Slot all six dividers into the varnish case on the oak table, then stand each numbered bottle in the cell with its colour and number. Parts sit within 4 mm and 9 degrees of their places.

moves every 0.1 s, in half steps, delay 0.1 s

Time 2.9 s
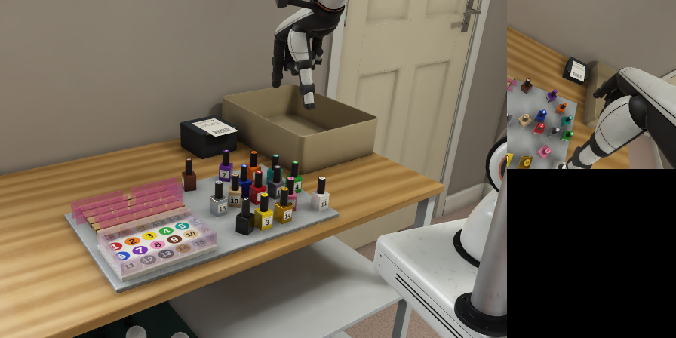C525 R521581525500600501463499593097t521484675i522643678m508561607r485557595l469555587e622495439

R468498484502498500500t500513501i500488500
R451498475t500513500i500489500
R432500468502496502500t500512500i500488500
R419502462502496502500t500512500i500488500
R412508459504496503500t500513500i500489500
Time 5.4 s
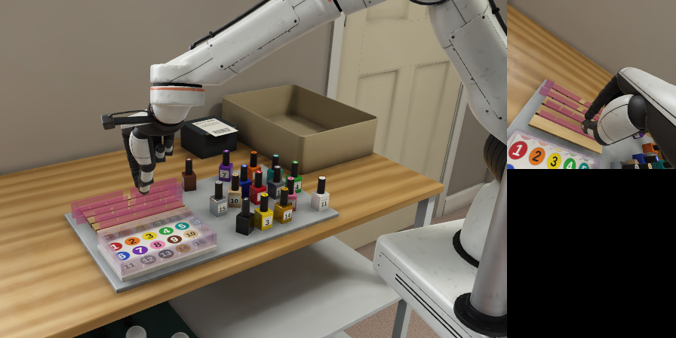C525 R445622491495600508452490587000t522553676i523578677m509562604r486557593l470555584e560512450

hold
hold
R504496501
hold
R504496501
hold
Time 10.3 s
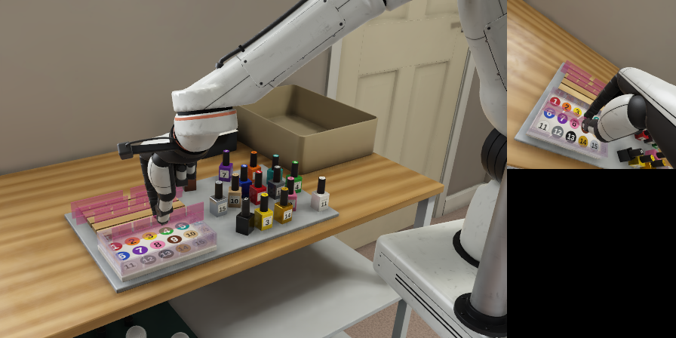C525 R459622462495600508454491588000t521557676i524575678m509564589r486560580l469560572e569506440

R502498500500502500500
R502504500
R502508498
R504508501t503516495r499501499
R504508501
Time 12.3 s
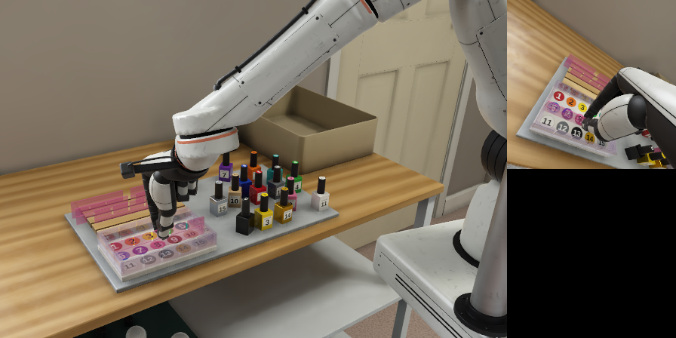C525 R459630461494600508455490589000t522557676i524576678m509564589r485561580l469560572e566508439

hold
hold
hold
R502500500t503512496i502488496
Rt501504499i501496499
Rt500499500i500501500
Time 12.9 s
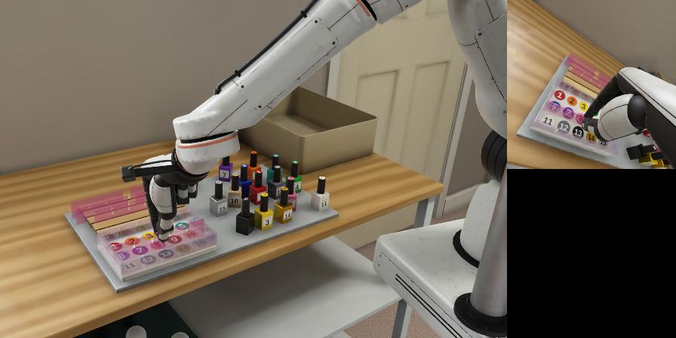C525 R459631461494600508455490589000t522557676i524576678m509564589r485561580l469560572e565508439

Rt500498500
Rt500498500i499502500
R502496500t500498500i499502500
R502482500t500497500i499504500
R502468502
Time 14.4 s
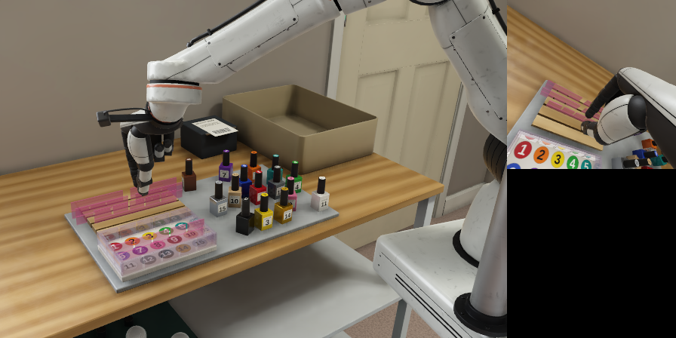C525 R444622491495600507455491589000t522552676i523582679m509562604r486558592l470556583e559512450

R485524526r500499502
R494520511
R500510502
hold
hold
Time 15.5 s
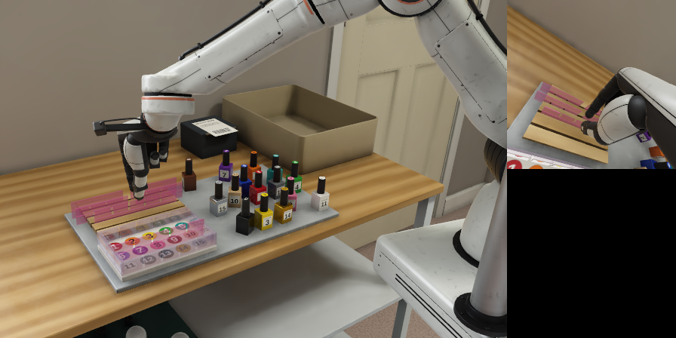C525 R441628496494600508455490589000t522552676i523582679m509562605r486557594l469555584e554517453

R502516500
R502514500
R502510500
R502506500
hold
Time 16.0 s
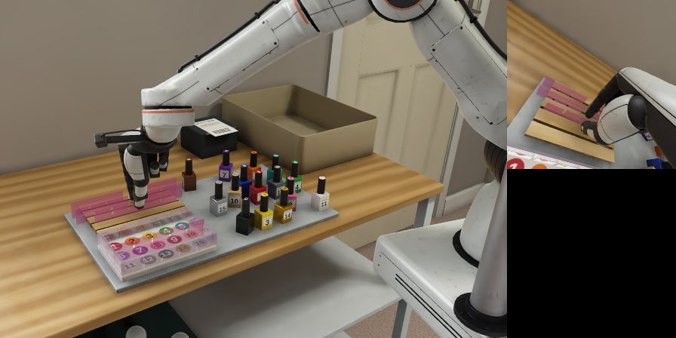C525 R441633496494600508455490589000t522552676i523582679m509562605r486557594l469555584e552519453

hold
R502498498
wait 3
Rt500504500i500494500
R502500500
Rt500505500i501493499
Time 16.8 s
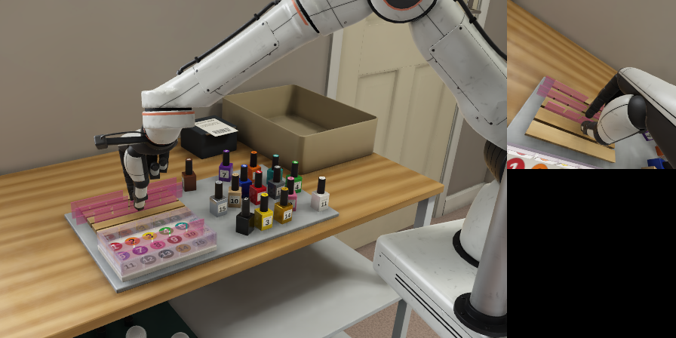C525 R441634496494600508455490589000t522552677i523581679m509561605r486557594l469555584e552519453

R502496500t500504500
R502484498t500503499i501494498m500500499r500500499
R502474498t501510496i502488496m500500496r500501496l501501497
R502466500t502516494i503482494m500499495r500500496l501501496
R502466500t502517494i503482494m500500495r500500496
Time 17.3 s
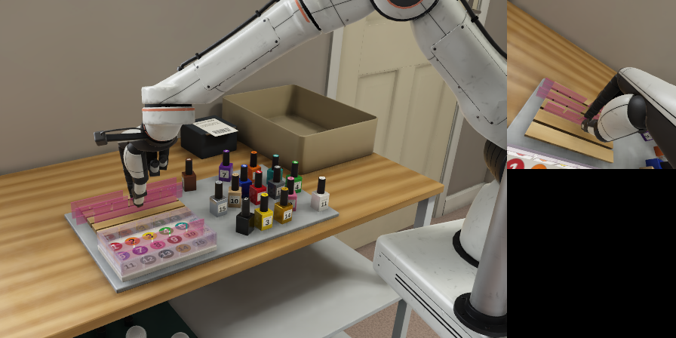C525 R441631496494600508455490589000t522555677i523575678m509562604r486557593l469555584e553518453

R502478500m500500495r500500496l501501496
Rm500500495r500500496
Rm500500496r500501496l501501497
Rt502518494m500500496r500501496l500501497
R502494498m500500496r500501496l500501497
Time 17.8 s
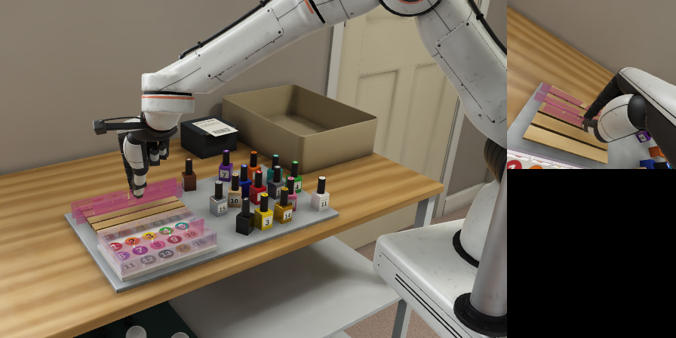C525 R441627496494600508455490589000t522556676i524574678m509561596r486557586l470557578e554516453

R506486491m500500496r500501496l500501497
R512476478
R523472459m500502498r499501497l500501498
R532474441
R539480424500498498500m500502498r499502498
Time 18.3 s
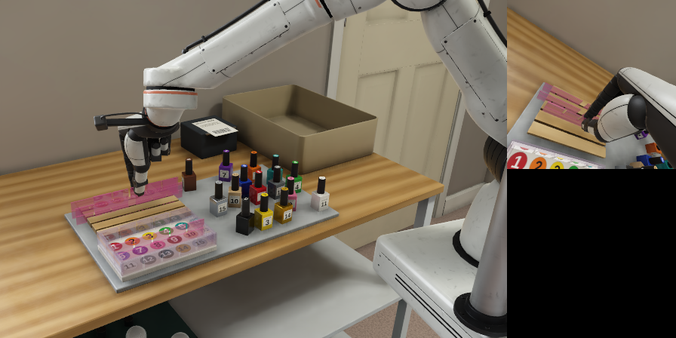C525 R443623492494599508455490589000t522556676i524574679m509562591r486559581l469559573e557514450

R542486418
R537492425
R533496439
R521504461
R511512482
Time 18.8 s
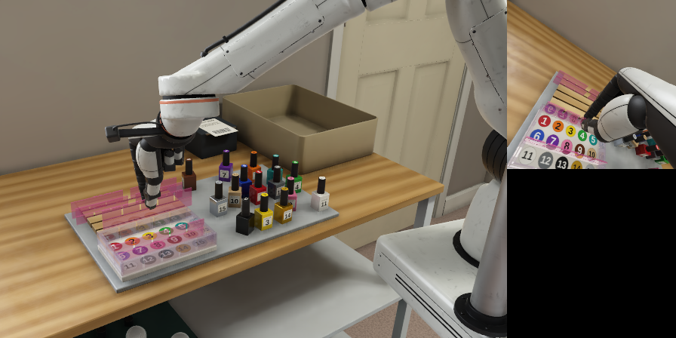C525 R453620472494599509455490589000t522556676i524574679m509564589r485560580l469559573e566508443

R505510495
hold
R502498500498500500500
hold
hold
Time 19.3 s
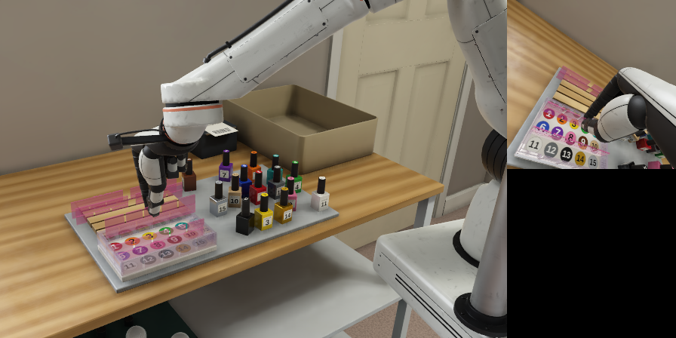C525 R454622469495600508455491589000t522556676i524574679m509564589r485560580l469559573e566508442

R502502498
R502506498502500502500
R502510498
R502508500
R502508500
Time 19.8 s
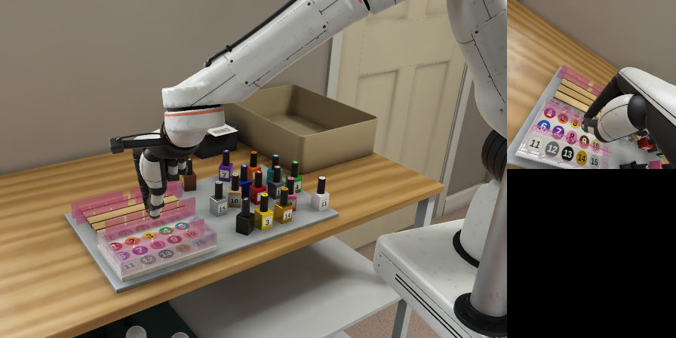C525 R454624469494599508455490589000t522556676i524574679m509564589r485560580l469559573e565508442

R502508500
hold
hold
hold
R502500500
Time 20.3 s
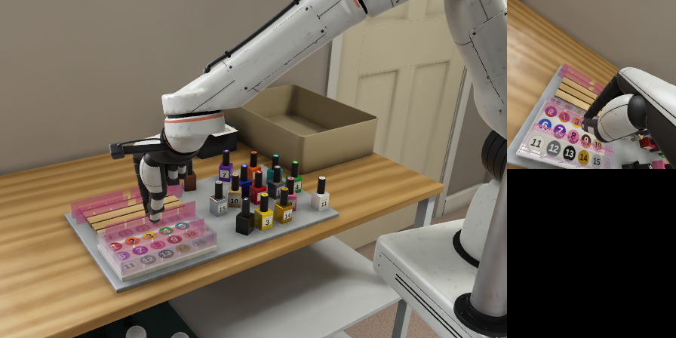C525 R454625469494599508455490589000t522556676i524574679m509564589r485560580l469559573e564508442

R502504500
R502510500
R502514500
R502516500t503518494r500501499
R502516500
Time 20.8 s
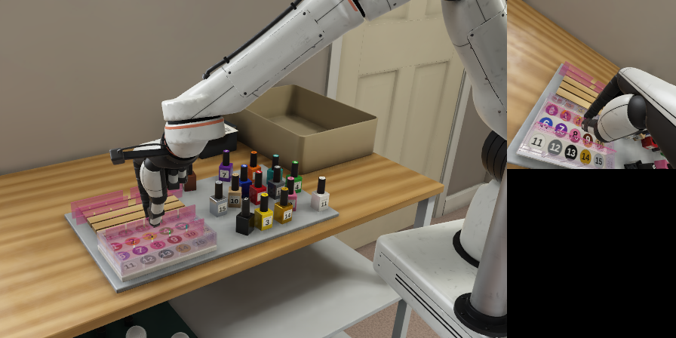C525 R454628469494599508455490589000t522556676i524574679m509564589r485560580l469559573e563509442

R502514500
R502510500
R502504500
hold
hold
R502500500t502509497i501492497
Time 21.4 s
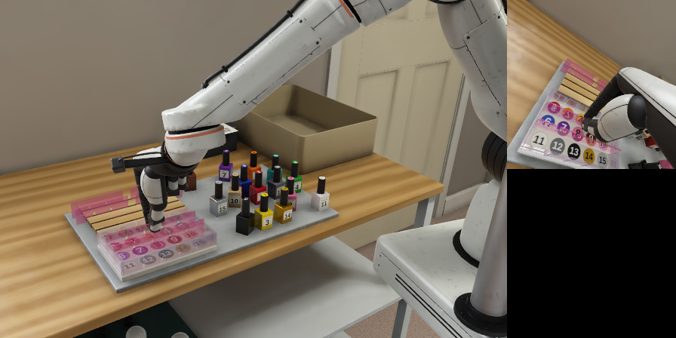C525 R454631469494599508455490589000t522556676i524574679m509564589r486561579l469559572e562510442

Rt499500500i500499500
Rt500499500i500501500
Rt500498500i500501500
R502498500t501498500i500503500
R502496500t501498500i499509502
R502484500t500496500i498514501m500499506r500498505l501498503
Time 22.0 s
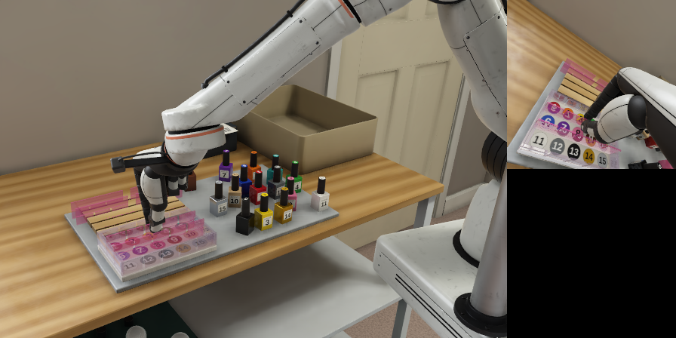C525 R454631469494599508455490589000t522553677i524574679m509564589r486561579l469559572e562510442

R500470500i498516500m500499508l501496505
R493466507t499499500i499506499m500499508r500496506l501497508
R482472513t500502500i500498499r500499507l500499505
R465482526i500494499m500500503l501500503
R453490539m500500503r500500506l501500502
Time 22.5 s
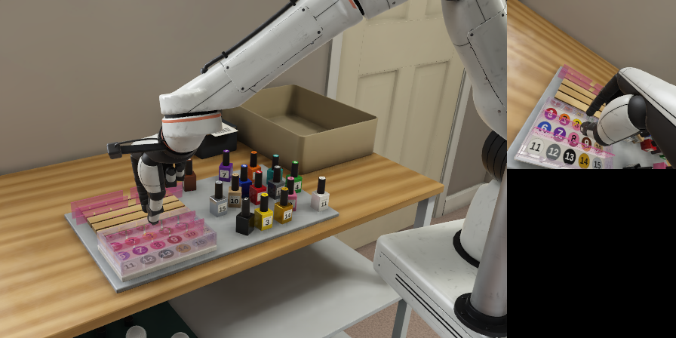C525 R452625470494599508455490589003t521550677i522586679m509562598r486557587l469556580e563509443

R439494550m500500503r500500503l501500502
R430494555m500500503r500500503l500500503
R427498557m500500503r500500502
R430502553500500502500m500500503l500500502
R442504545m499500503
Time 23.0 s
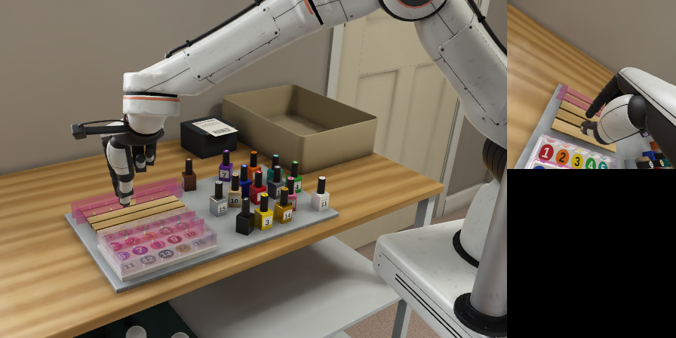C525 R435624484495600508455491589000t522551677i522582678m509562602r486557593l469556583e552518448

R453504539
R472508524
R486510512
R495506503
hold
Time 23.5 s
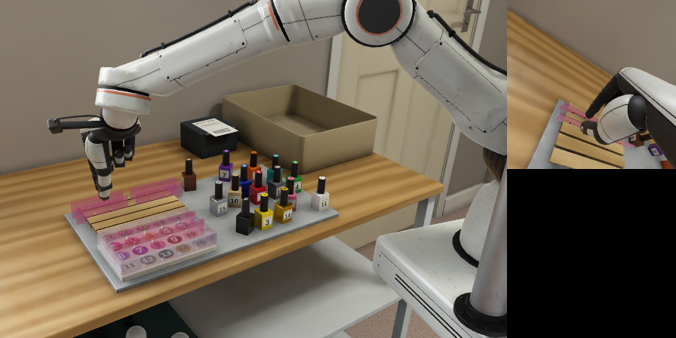C525 R424626492495600508455491589000t522551677i522582678m508562605r486557594l469556584e543528451

Rm500499500
hold
hold
hold
R502506498
R502516498
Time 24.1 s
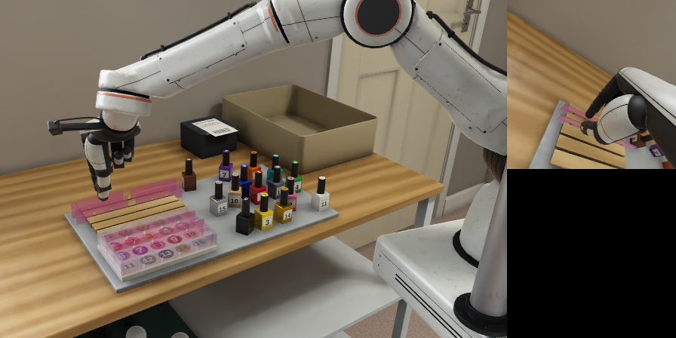C525 R424627492494600508455490589000t522551677i523582678m508562605r486557594l469556584e543528451

R502522498
R502520500
R502518500
R502514500
R502508500
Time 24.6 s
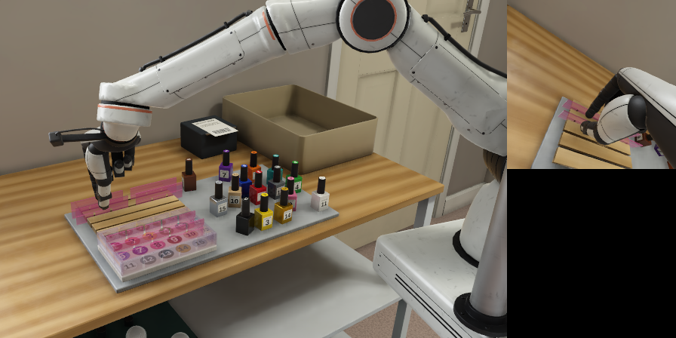C525 R424632492494600508455490589000t522551677i523582678m508562605r486557594l469556584e542530452

R502504500
hold
hold
R502498498
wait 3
R502498500t499506500i500496500
R502500500
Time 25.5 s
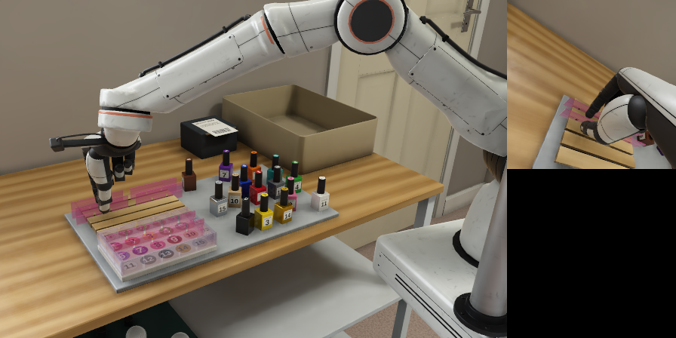C525 R424634492494600508455490589000t522551677i523582678m508562605r486557594l469556584e541530451

Rt500506500i501495500
R502496500t500504500i500495500
R502484500t501504498i501496498
R502474498t501511496i502490496m500500496r500501496l501500497
R502466498t502517493i503485493r500500496l501501496
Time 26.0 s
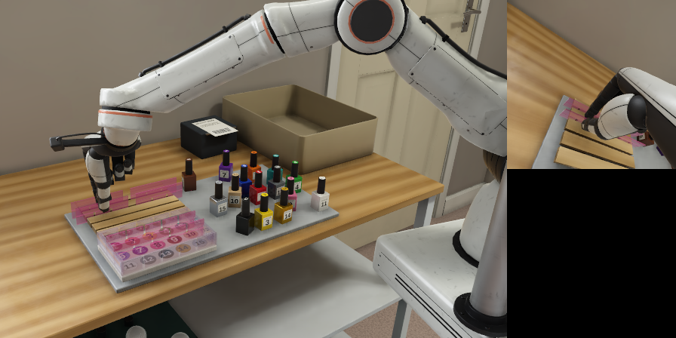C525 R424633492494600508455490589000t521556677i523577679m508561605r486557594l469556584e542530452

R502466498t502517494i503484494m501500495r500500496
R502476500m501500495r500500496l501501496
Rr500500496
Rm500500496r500501496l501501497
Rm500500496r500501496l500501497
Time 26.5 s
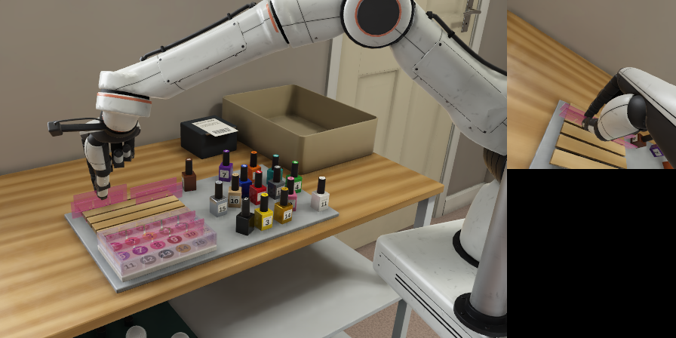C525 R424627492494599508455490589000t522558676i524577678m509562598r486557587l470557578e543528451

R502496498
R507488497500496500500m500500496r499501496l500501497
R513480496500490500500m500501496r499501496l500501497
R519476493500482500500
R526478490500476500500m500501497r500502498l500501498
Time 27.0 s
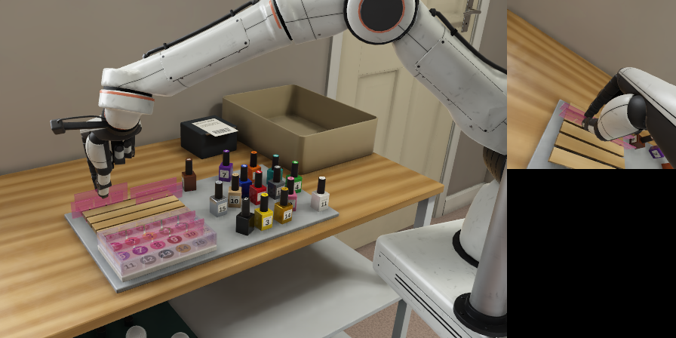C525 R425625492494599508452490587000t522558676i524577678m509562592r486559582l469559574e545526451

R530480489500472500500
R535482488498468500500
R537484486498466500500
R539486486498466500500
R537488486498466500500
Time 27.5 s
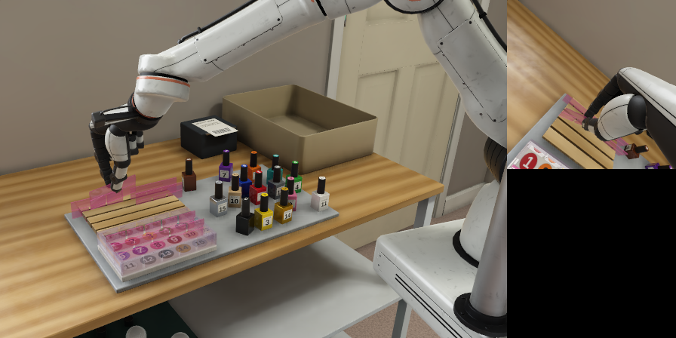C525 R433621489492600506430490571000t522558676i524577678m509563589r486560580l469560572e557514453

R537490486498464498500
R537492486498464498500
R537494484498464500500
R535494488498470500500
R528496489498474500500
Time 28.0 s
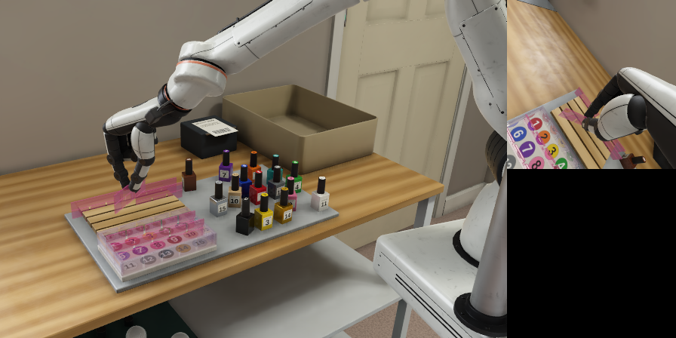C525 R442619484492600504410491543000t522558676i524577678m509563589r486560580l469560572e568507454

R524496490498476500500
R524496490498478500500
R522496492498480500500
R522498492498480500500
R522498490498478498500
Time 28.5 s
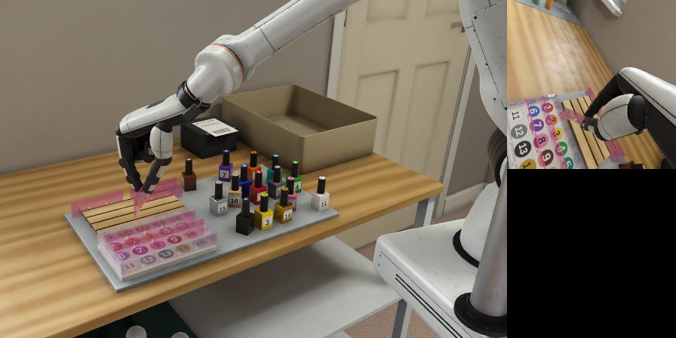C525 R449618482491600503403491523000t522558676i524577678m509563589r486560580l469560572e574504455

R524498490498476500500
R524496490498476500500
R526496488500474500500
R533498487500468500500
R535498486500464500500
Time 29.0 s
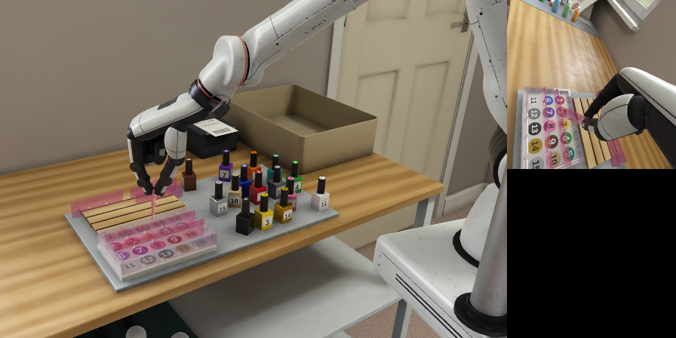C525 R455618479491600501400491501000t522558676i524577678m509563589r486560580l469560572e577502456

R535496486498464500500
R537498486498464500500
R535498486498466500500
R533500487500468500500
R526500490500474498500
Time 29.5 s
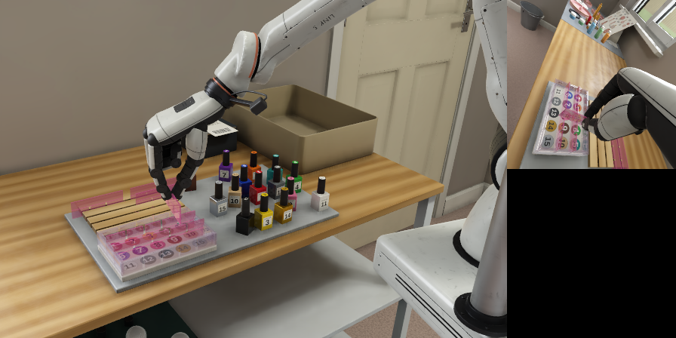C525 R464617475491600499405491469000t522558676i524577678m509563589r486560580l469560572e580501458

R521504494498482498500
R513508496498490498500
R506510499
Rt503516495m500501500r499501499
hold
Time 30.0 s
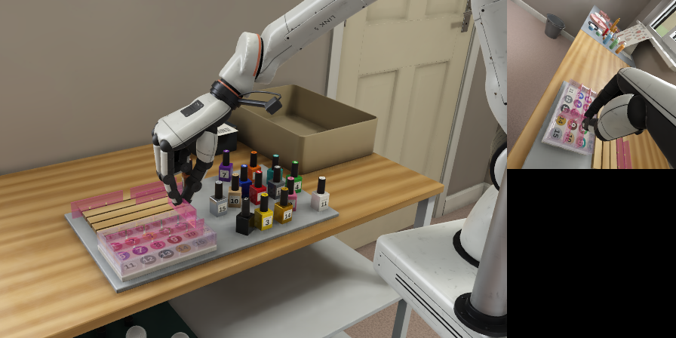C525 R468619473492600498411492456000t522558676i524577678m509563589r486560580l469560572e580502459

R502498498500498500500
hold
hold
R502502502502498498500
R501506504504496499500
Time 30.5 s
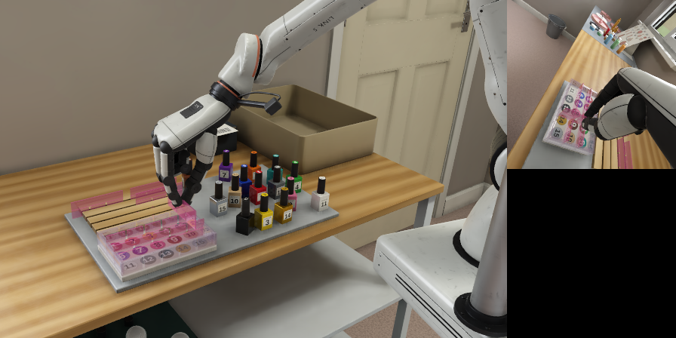C525 R468619473492600498411492455000t522559676i524577678m509564589r485561579l469560572e580502460

R502510502
R502512500
R504512501
R502512500
R502510500
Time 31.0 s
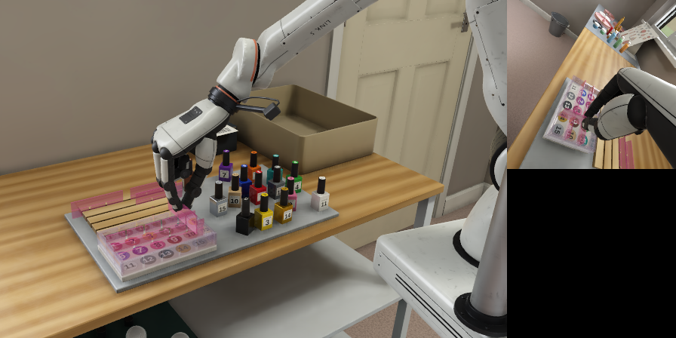C525 R468623474493600499412493453000t522559676i524577678m509564589r485561579l469560572e578503460

R502508498
R502506498
R502508498
hold
hold
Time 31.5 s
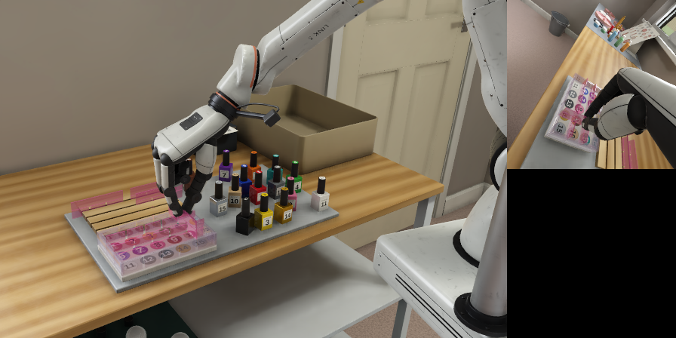C525 R468625474493600499412493453000t522559676i524577678m509564589r485561579l469560572e577503461

hold
R502502500
R500506502498500500500
R500512502
R502514500
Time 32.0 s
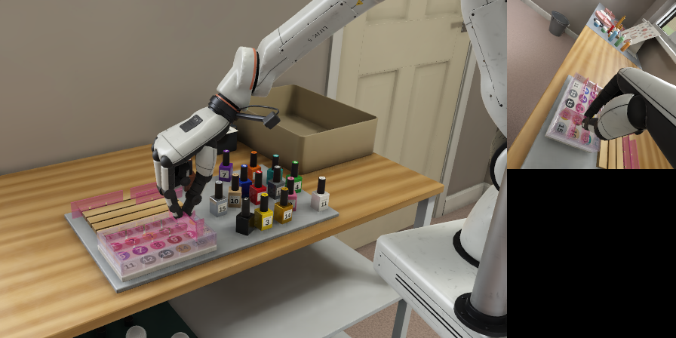C525 R468627474493600499412493453000t522559676i524577678m509564589r485561579l469560572e576504461

R502516500
R502514500
R502514500
R502510498
hold
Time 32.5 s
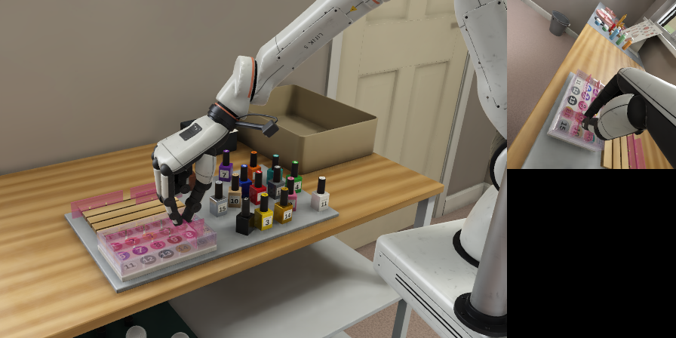C525 R468631474493600499412493453000t522559676i524577678m509564589r485561579l469560572e573505463

hold
R502502500t502512496i501488496
Rt501504499i500496499
Rt500499500i500501500
Rt500499500
R502500500t500498500i500502500
R502496500t500498500i500502500
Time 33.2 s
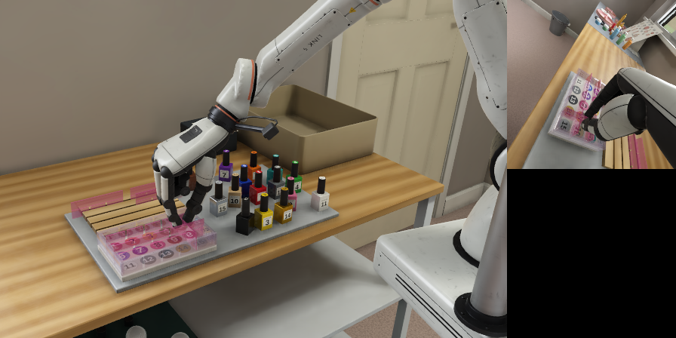C525 R468632474493600499412493453000t522557677i524579678m509564589r485561579l469560572e573505463

R502480498t501497500i500503500
R500464500
R493452503500508502500t500497500i499501500m500497505r500498506l501498505
R483448507498516500500m500499505r501498505l500498504
R473454514498526500500t499498500m499499511r501497510l500497508
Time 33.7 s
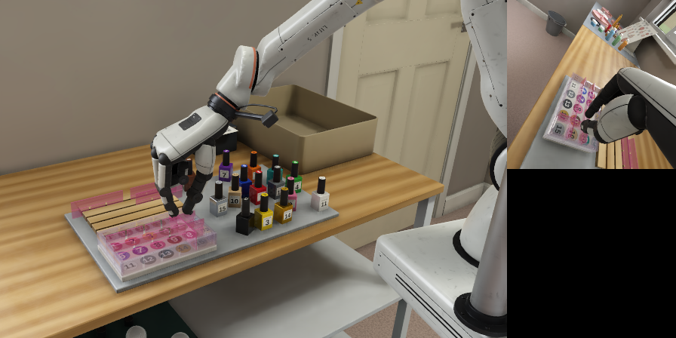C525 R467624475492600498410492457000t522553677i523582678m510562592r486559582l469558575e576504461

R466466519500534500500m499500507r501499506l500499505
R464476518502538500500m500500504r499500505l500501504
R462482518502538502500m500500503r499500503l501500502
R462490520502538502500m500500503r499500503l501500502
R464496520502536500500m500500503
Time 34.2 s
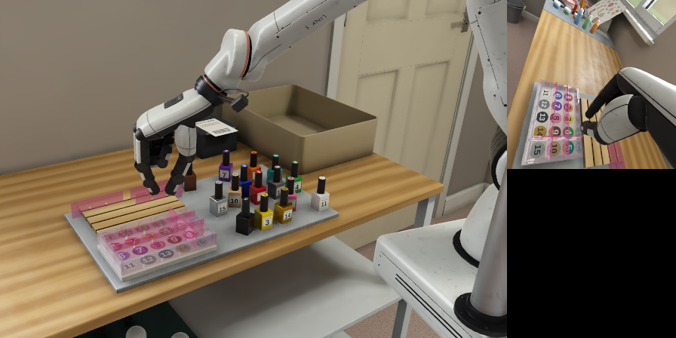C525 R457617479492600500401492488000t522551677i523581678m509562601r486558591l469557581e578502458

R467498517502532502500m500500503r500499502l500499502
R471498513502528502500m500500503
R475500514502526502500l501499501
R476500512502524500500l501499501
R478502512502524500500
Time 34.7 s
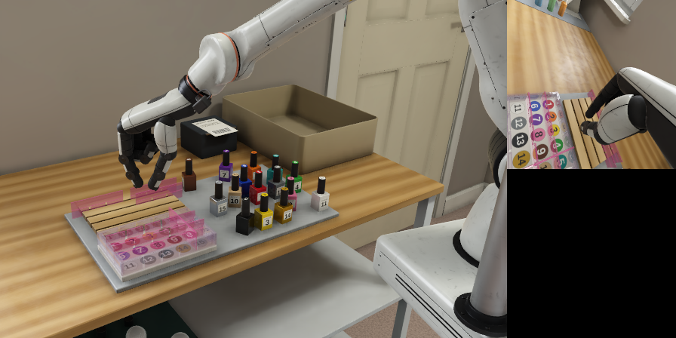C525 R448617484492600501402492516000t522551677i523581678m509562605r486557593l469556584e574504457

R478500512502524502500
R478502512502524502500
R475500514502526500500
R475500514502526500500
R471502517502530500500
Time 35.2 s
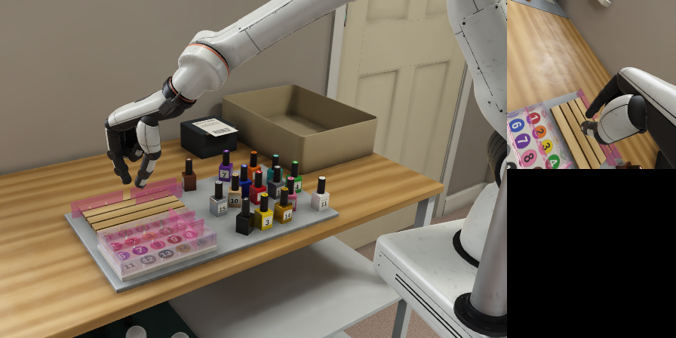C525 R441617487492600503408492538000t522551677i523581678m509562605r486557594l470555584e568507456

R466504521502536500500
R462506522502538502500
R460506522504538503500
R462508520504538501500
R462510518502538500500
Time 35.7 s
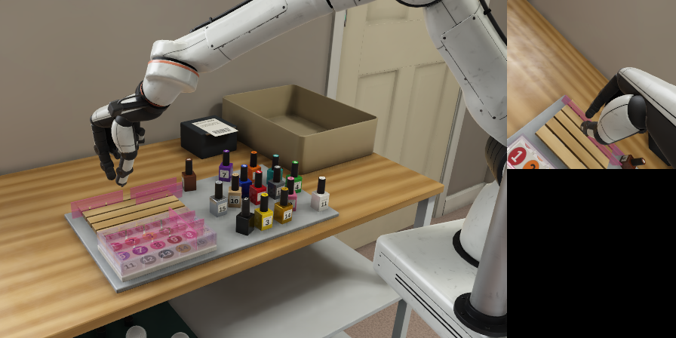C525 R431619493492600505425491566000t521551677i523581678m509562605r486557594l470555584e558513455

R464512520502538500500
R464514518502536500500
R469518515502530500500
R478522512502524500500
R486522508502516500500
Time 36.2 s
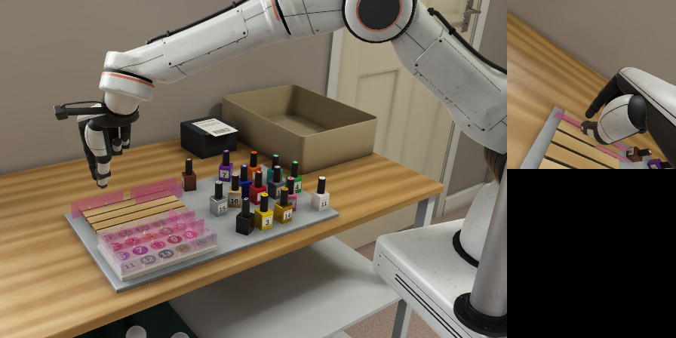C525 R422623498494600507450491586000t522551677i523581678m509562605r486557594l470555584e545526454

R491520503502508500500
R498512500
hold
R502496498500500502500
hold
